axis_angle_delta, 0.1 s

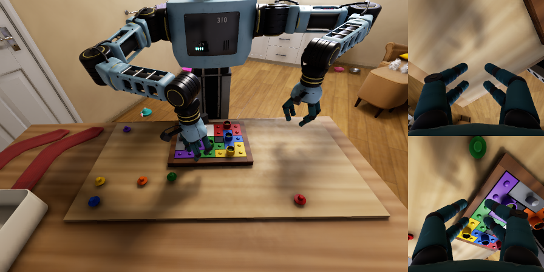R 474 -60 90, -5 9 -99, -85 -53 0, 29, tips 19 -22 131, 19 23 131, -19 22 131, -19 -21 131. L 356 293 118, -3 3 -100, -68 -73 0, 28, tips 19 22 131, 19 -22 131, -19 -22 131, -19 22 131. Base. Camera 881 -23 522, -74 -3 -67, 0 100 -4

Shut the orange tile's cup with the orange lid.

right position: 2.3 -7.6 -0.1; rotation: -0.92 -0.40 0.00 1.8; gripper: 2.9; thumb: 0.0 0.0 -0.1; index: 0.0 0.1 -0.1; middle: 0.0 0.0 0.0; ring: 0.0 0.0 0.0
left position: 0.0 0.0 0.0; thumb: 0.0 0.1 0.0; index: 0.0 0.0 0.0; middle: 0.0 0.0 0.0; ring: 0.0 0.0 0.0
